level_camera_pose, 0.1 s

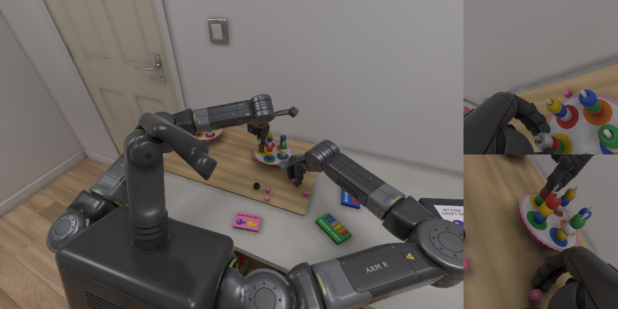R 186 618 585, 0 100 0, -17 0 99, 24, tips 15 27 124, 24 66 125, 6 67 126, -10 40 66, -21 39 59. L 81 541 727, 0 100 0, 1 0 -100, 19, tips 15 -30 124, 23 -63 125, 6 -65 126, -10 -41 62, -22 -40 57. Base. Camera 1403, -4 64 77, 100 7 0
R547654396500600500483500599024t500500500i500500500m500500500r500500500l500500500 L520635432500600500501500400019t500500500i500500500m500500500r500500500l500500500 B500500500

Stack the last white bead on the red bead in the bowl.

R547655396500600500483500599015t500505500i500495500m500495500 L520635432500600500501500400017t500499500i500501501m500500499r500501500
